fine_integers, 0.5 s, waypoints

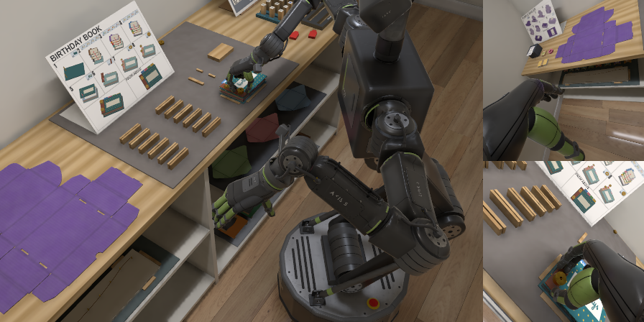R 393 -354 858, 1 -1 -100, 94 -33 1, 33, tips 15 23 124, 24 70 125, 6 71 126, -10 40 66, -21 40 59. L 402 390 1098, 0 0 -100, -100 0 0, 96, tips 15 12 123, 21 -106 124, 4 -106 125, -13 -107 122, -28 -104 102. Base. Camera 415 1070 1990, -1 -69 -73, -100 3 -2
39253,-35445,85779,25575,18067,32,3298,1475,2291,12449,2384,7047,12541,599,7130,12557,-977,4017,6615,-2110,3954,5933,40158,38985,109837,22238,-22153,66,9600,1508,1198,12309,2108,-10566,12424,399,-10619,12530,-1253,-10690,12154,-2813,-10438,10222,0,0,0

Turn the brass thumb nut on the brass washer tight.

39262,-35459,85763,25597,18044,43,346,1485,3194,12452,2387,5977,12547,597,5853,12570,-983,4011,6553,-2101,3968,5940,40172,38999,109825,22237,-22153,84,9600,1508,1198,12309,2108,-10565,12424,399,-10619,12530,-1253,-10690,12154,-2813,-10438,10222,8,7,0
